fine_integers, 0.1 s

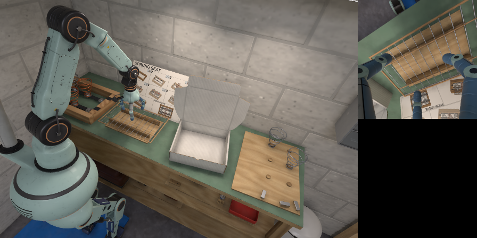R 377 -86 936, -1 0 -100, 85 52 -1, 105, tips 0 -60 146, 52 30 147, -52 30 146. Base. Camera -357 -647 1715, 69 26 -67, 42 -91 7
37713,-8603,93593,-15326,-27343,125,10476,0,-6041,14626,5217,3042,14655,-5220,3028,14645,0,0,0

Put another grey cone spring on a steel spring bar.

37713,-8699,93581,-15328,-27336,109,10524,0,-6059,14624,5257,3107,14642,-5233,3025,14637,0,-666,0
